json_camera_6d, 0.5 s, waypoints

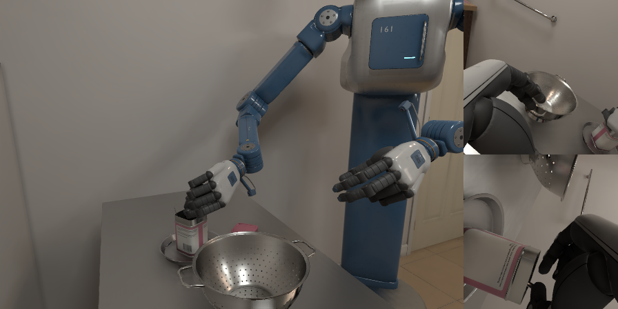R -139 158 852, -91 42 -2, 12 22 -97, 5, tips 24 47 155, 25 86 157, 9 61 104, -14 57 94, -31 56 83. L 280 72 736, -77 45 44, 39 -20 90, 98, tips 21 -7 177, 34 -126 178, 9 -126 178, -14 -57 94, -30 -55 85. Camera 1324, -1 -97 -22
{"right": {"position": [-0.139, 0.158, 0.852], "rotation": [0.399, 0.883, 0.248, 0.120, 0.218, -0.969], "gripper": 0.005, "thumb": [0.024, 0.047, 0.155], "index": [0.025, 0.086, 0.157], "middle": [0.009, 0.061, 0.104], "ring": [-0.014, 0.057, 0.094], "little": [-0.031, 0.056, 0.083]}, "left": {"position": [0.280, 0.072, 0.736], "rotation": [-0.497, -0.868, 0.020, 0.391, -0.203, 0.898], "gripper": 0.098, "thumb": [0.021, -0.007, 0.177], "index": [0.034, -0.126, 0.178], "middle": [0.009, -0.126, 0.178], "ring": [-0.014, -0.057, 0.094], "little": [-0.030, -0.055, 0.085]}}

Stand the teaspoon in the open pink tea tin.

{"right": {"position": [-0.075, 0.089, 0.846], "rotation": [0.399, 0.883, 0.248, 0.120, 0.218, -0.969], "gripper": 0.026, "thumb": [0.023, 0.033, 0.156], "index": [0.023, 0.100, 0.156], "middle": [0.009, 0.062, 0.105], "ring": [-0.014, 0.058, 0.093], "little": [-0.030, 0.056, 0.084]}, "left": {"position": [0.281, 0.072, 0.736], "rotation": [-0.496, -0.868, 0.020, 0.391, -0.203, 0.898], "gripper": 0.098, "thumb": [0.021, -0.007, 0.177], "index": [0.034, -0.126, 0.178], "middle": [0.009, -0.126, 0.178], "ring": [-0.014, -0.057, 0.094], "little": [-0.030, -0.056, 0.084]}}
